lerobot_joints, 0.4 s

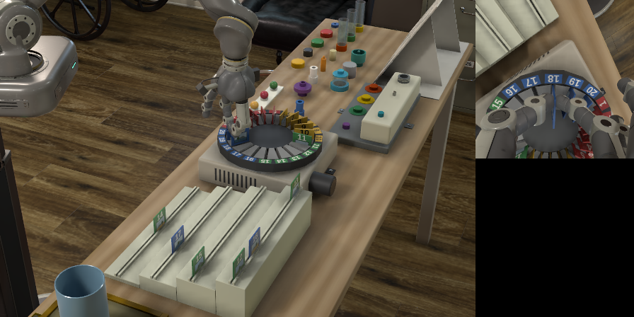R joints -45 48 -46 111 -111 -56 39, 553 89 156, -3 8 -100, -53 85 8, 0, tips 0 -12 175, 30 94 176, 0 9 178, -30 95 176. Torso joints 941. Base. Camera 678 -1537 1104, -6 84 -54, 100 7 0
{"j1.pos": -44.7, "j2.pos": 47.7, "j3.pos": -46.2, "j4.pos": 111.1, "j5.pos": -111.2, "j6.pos": -55.8, "j7.pos": 39.0, "grip.pos": 0, "thumb_x.pos": 0.0, "thumb_y.pos": -11.6, "thumb_z.pos": 175.1, "index_x.pos": 30.3, "index_y.pos": 94.1, "index_z.pos": 175.9, "middle_x.pos": 0.0, "middle_y.pos": 9.1, "middle_z.pos": 177.5, "ring_x.pos": -30.3, "ring_y.pos": 95.3, "ring_z.pos": 176.2, "t1.pos": 941.2, "forward.pos": 0.0, "left.pos": 0.0, "turn_left.pos": 0.0}

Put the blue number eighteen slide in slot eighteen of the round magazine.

{"j1.pos": -44.1, "j2.pos": 48.7, "j3.pos": -45.3, "j4.pos": 111.0, "j5.pos": -110.4, "j6.pos": -54.9, "j7.pos": 38.0, "grip.pos": 0, "thumb_x.pos": 0.0, "thumb_y.pos": -2.5, "thumb_z.pos": 171.1, "index_x.pos": 30.3, "index_y.pos": 94.2, "index_z.pos": 175.8, "middle_x.pos": 0.0, "middle_y.pos": -7.5, "middle_z.pos": 169.6, "ring_x.pos": -30.3, "ring_y.pos": 95.7, "ring_z.pos": 176.2, "t1.pos": 941.2, "forward.pos": -0.1, "left.pos": 0.0, "turn_left.pos": 0.0}
